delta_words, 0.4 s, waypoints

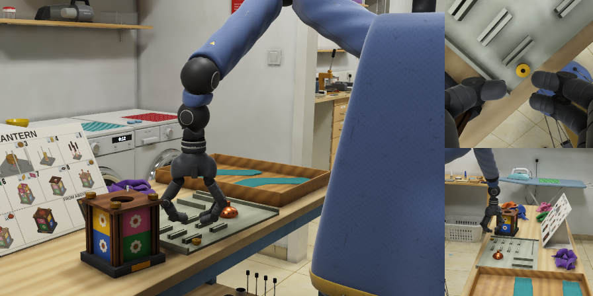R -62 436 1299, 1 100 0, 100 -1 9, 27, tips 0 -25 158, 15 23 160, -15 24 160. Camera 506, 0 19 98, 100 -2 0

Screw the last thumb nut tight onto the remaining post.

R right 5 down 25 away 6 ccw 14 close 1t500500500i500500500m500500500
